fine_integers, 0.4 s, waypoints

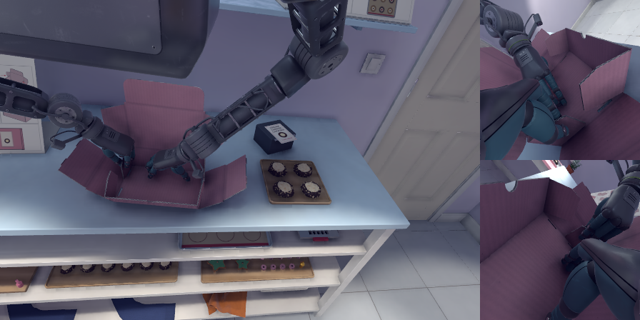R 254 -29 13, 29 2 -96, -2 100 2, 96, tips 13 -13 123, 19 106 124, 3 96 125, -12 104 122. L 250 102 51, 25 0 -97, 0 100 0, 0, tips 16 -39 124, 17 -51 125, 6 -45 62, -10 -43 56. Base. Camera -351 -196 624, 77 -6 -64, 3 -99 13
25381,-2866,1314,-182,28449,268,9600,1308,-1284,12257,1858,10560,12408,306,9624,12465,-1249,10362,12245,24982,10232,5085,-56,28870,5,0,1588,-3920,12402,1695,-5095,12547,631,-4536,6250,-988,-4300,5555,0,0,0

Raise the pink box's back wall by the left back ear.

24643,-3867,4892,1078,29075,656,9600,1822,-1194,12351,2358,10560,12408,422,10917,12495,-1214,10689,12169,25088,10439,4673,-34,28915,66,0,1935,-6123,11497,2142,-2928,11475,633,-4500,6284,-985,-4263,5588,-2,13,4
